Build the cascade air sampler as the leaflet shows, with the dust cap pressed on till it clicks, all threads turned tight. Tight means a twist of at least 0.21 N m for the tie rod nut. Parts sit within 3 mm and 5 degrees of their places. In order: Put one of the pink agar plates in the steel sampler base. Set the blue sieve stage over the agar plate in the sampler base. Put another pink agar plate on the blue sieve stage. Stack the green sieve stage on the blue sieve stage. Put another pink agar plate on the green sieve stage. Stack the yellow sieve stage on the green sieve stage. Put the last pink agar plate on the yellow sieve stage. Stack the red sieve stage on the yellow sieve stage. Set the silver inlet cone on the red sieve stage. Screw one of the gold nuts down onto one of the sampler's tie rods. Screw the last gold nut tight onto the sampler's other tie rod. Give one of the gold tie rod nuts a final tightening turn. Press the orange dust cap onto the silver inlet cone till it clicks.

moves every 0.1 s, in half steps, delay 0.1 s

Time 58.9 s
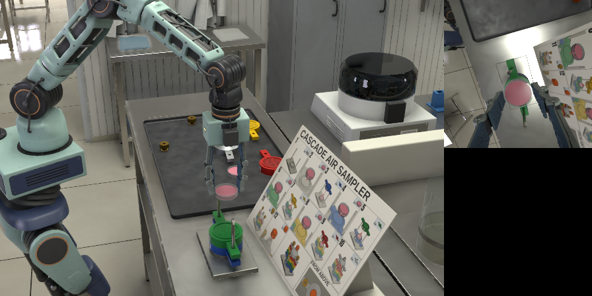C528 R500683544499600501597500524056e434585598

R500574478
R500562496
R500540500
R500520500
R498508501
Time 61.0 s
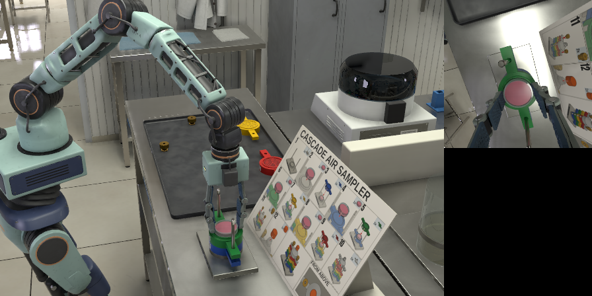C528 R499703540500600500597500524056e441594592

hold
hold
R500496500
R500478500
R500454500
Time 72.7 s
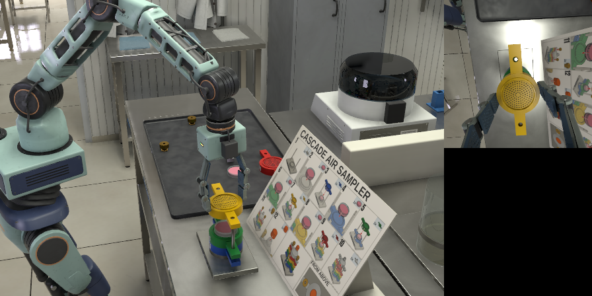C528 R499687539503600499590497543080e434586595

R498510501501500502500
R500512500502500504500
R502512499501500506500
R502510499
R500510500502500504500
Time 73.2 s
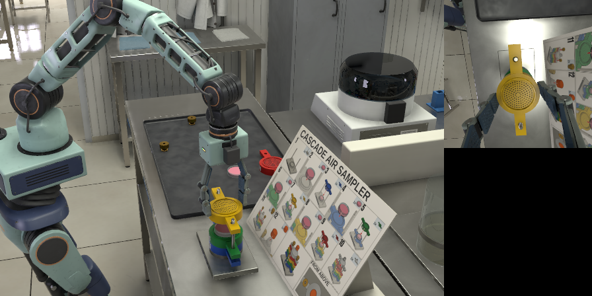C528 R499690539500600500590500543080e436588594

R500508500
R500510500
R500510500
R500510500
R500510500
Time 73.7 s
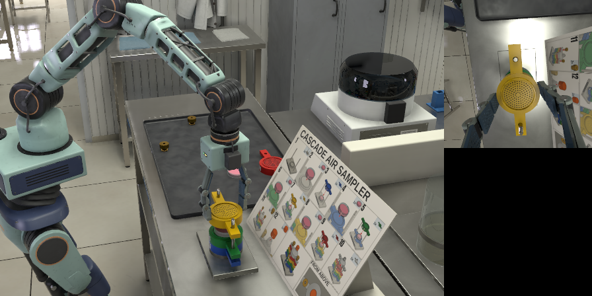C528 R499693539499600501590500543080e438590593

R500510500
R500510500
R500510500
R501510502
R501510502
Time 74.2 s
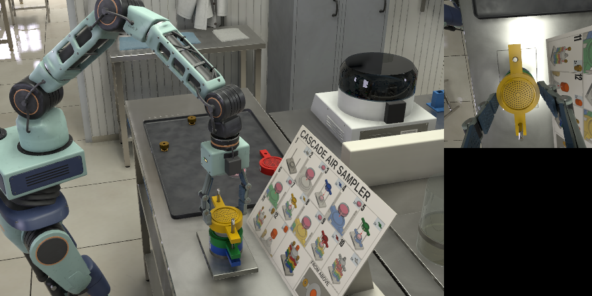C528 R499696539499600501590500543080e439591593

R500510500
R500510500
R500510500
R500510500
R500510500
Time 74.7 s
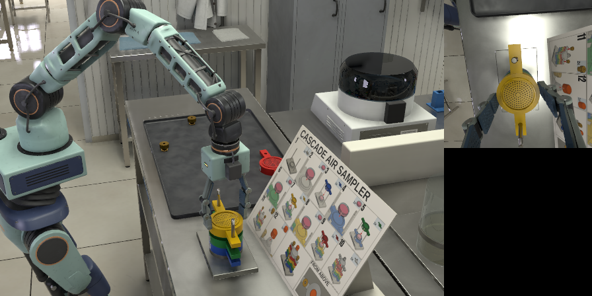C528 R499699540499600501590500543080e440592592

R500508500
R500508500
hold
hold
R499502498500500500518
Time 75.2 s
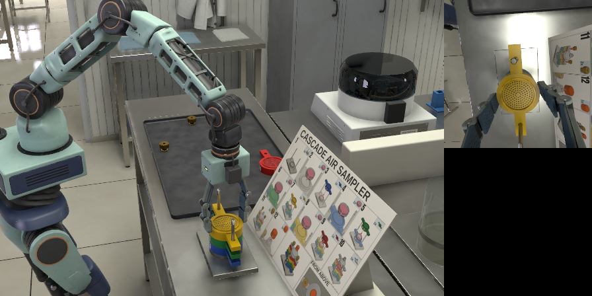C528 R499702540499600501590500543080e441593592

hold
hold
hold
R499498503
R501482502
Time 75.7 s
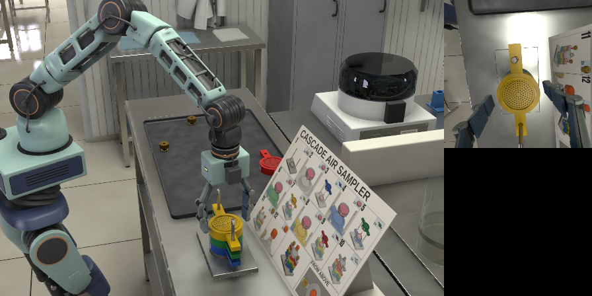C528 R499702539499600501590500543098e441593592

R500462500
R500438504
R502422517500500500497
R505422545
R506436573501502502495
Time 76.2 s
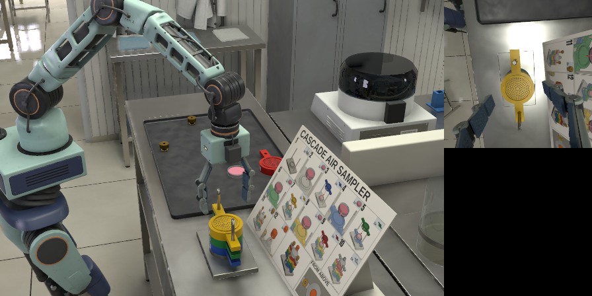C528 R499687542500600501590500543095e437588594

R507466593
R508488604498504501497
R510502607
R510508607500502500496
R509514605503502501500
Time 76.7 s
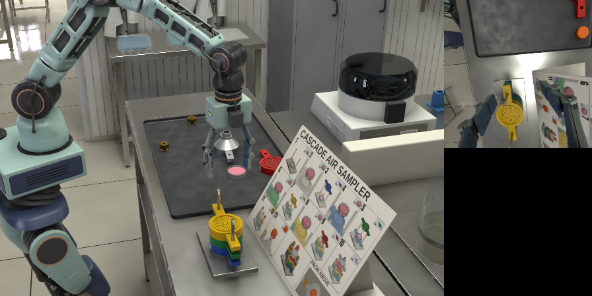C528 R502681569500600500592500540087e431580608

R509520605501504502496
R509528605500504500500
R511534600500502500497
R508538599502502499500
R509542597502504499500
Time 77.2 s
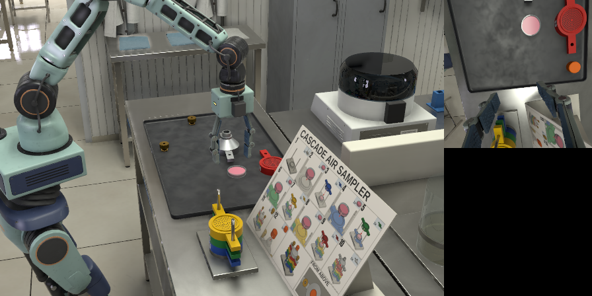C528 R505688598500600500593501537078e430579620

R509544597500504500500
R510546598
R509546597500502500500
R508548595502504499500
R508556577
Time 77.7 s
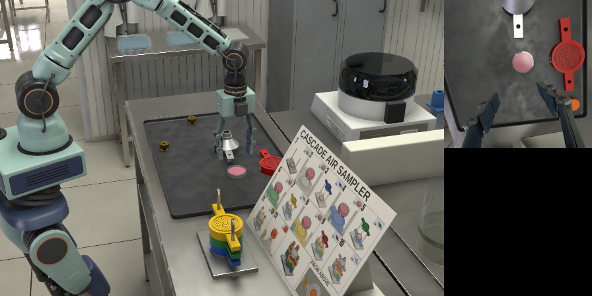C528 R508701625499600500594501535078e433584632

R505562558
R502556535500502500500
R501540515
R500522504
hold
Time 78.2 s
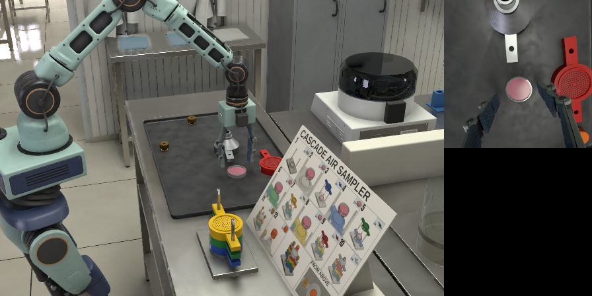C528 R509714636499600500594501533078e438592640

hold
hold
R501512497
R502524499
R502526499
R502518499
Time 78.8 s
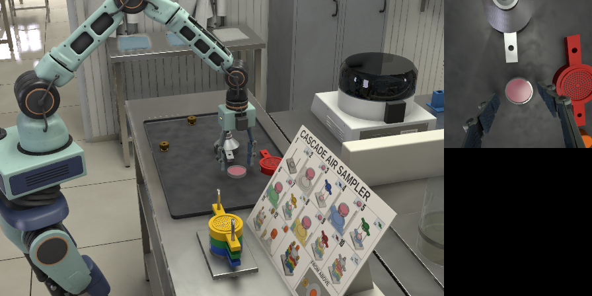C528 R509717636499600500594501533077e440593640

R499510498
hold
R500500500
hold
R502500499499500498476
R500500500
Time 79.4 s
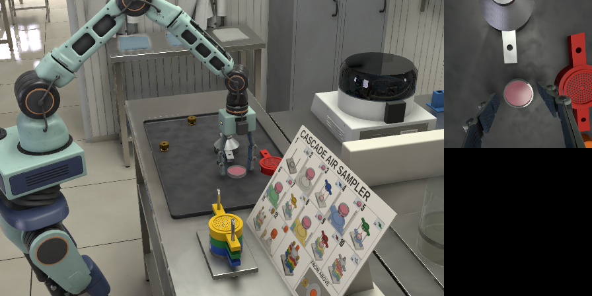C528 R509720636500600500594500533077e441595640

hold
hold
hold
hold
R500496500500500500497
R502480499
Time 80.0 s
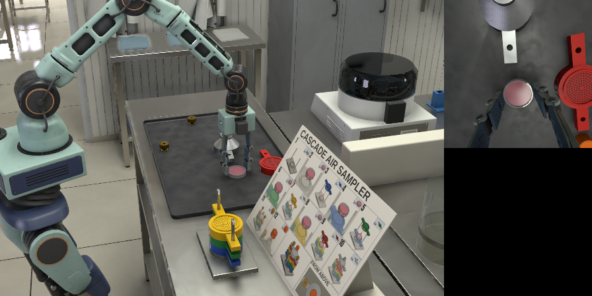C528 R509720636500600500594500533055e441594640

R501462497
R497438486
R496422471
R494422445501502502500
R493434420501504502500
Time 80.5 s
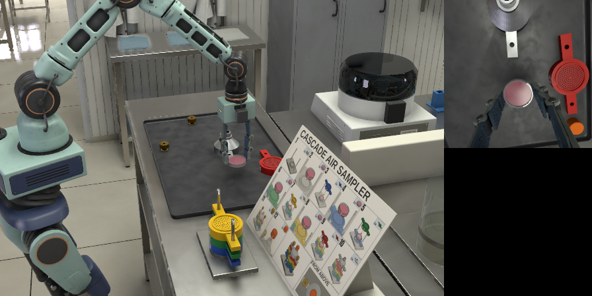C528 R509707633501600500594499533055e435588638

R493448407
R493454403500504500500
R489456400500504500500
R490458402500504500500
R491456399
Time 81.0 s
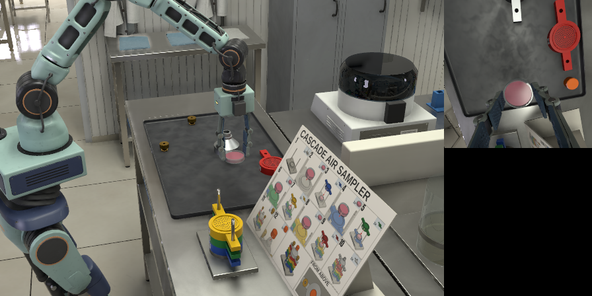C528 R506692608500600500595499530055e430581626

R491460399498504501500
R492464396
R491470395500504500500
R491478395500504500500
R490486393500504500500
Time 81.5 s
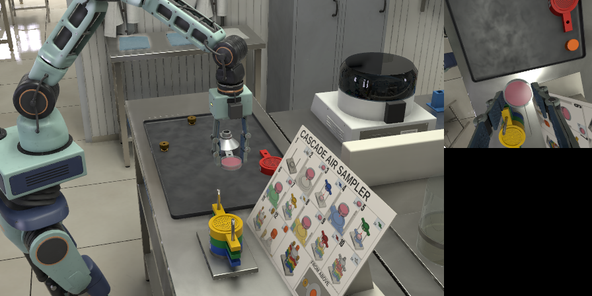C528 R503682580500600500596499527055e429579615

R492492392
R490500393500502500500
R491514395
R492530405498502501500
R494550431
